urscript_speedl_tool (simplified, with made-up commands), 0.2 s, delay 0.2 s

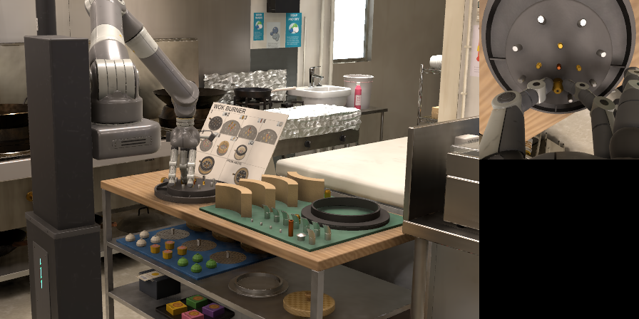R -180 569 2365, 0 100 0, -7 0 -100, 13, tips 0 -22 175, 30 110 169, 0 15 177, -30 111 168. Camera 632, 0 21 98, 100 -1 0

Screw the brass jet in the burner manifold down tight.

speedl(in_tool([-0.001, 0.000, -0.002, -0.01, 0.01, 0.65]), a=5)
rq_move(255)
set_thumb([0.000, 0.025, -0.013])
set_index([0.000, -0.001, -0.002])
set_middle([0.000, -0.032, -0.023])
set_ring([0.000, -0.020, 0.012])
